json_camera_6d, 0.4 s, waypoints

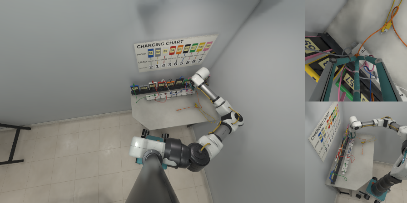R 397 -133 1115, 11 24 96, -89 46 -1, 0, tips 0 -3 200, 5 5 201, -2 4 200. Base. Camera 1078, 0 -36 -93
{"arm": {"position": [0.397, -0.133, 1.115], "rotation": [0.452, 0.852, -0.263, -0.885, 0.465, -0.014], "gripper": 0.000, "thumb": [0.000, -0.003, 0.200], "index": [0.005, 0.005, 0.201], "middle": [-0.002, 0.004, 0.200]}, "base": [0.000, 0.000, 0.000]}

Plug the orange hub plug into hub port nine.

{"arm": {"position": [0.394, -0.136, 1.117], "rotation": [0.457, 0.874, -0.167, -0.885, 0.466, 0.018], "gripper": 0.024, "thumb": [0.000, 0.015, 0.192], "index": [-0.016, -0.009, 0.190], "middle": [0.018, -0.010, 0.190]}, "base": [0.000, 0.000, 0.000]}
